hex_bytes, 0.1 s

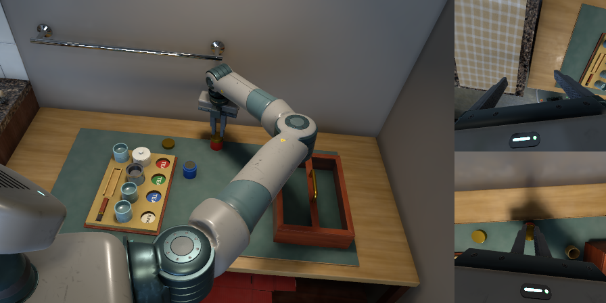R 40 940 974, 3 99 13, 97 0 -25, 20. L -677 734 718, 0 100 0, 96 0 27, 128. Base. Camera 1015, 6 73 68, 100 -8 0

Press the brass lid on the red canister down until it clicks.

800800800800800800D8F800800800800800800000800800800
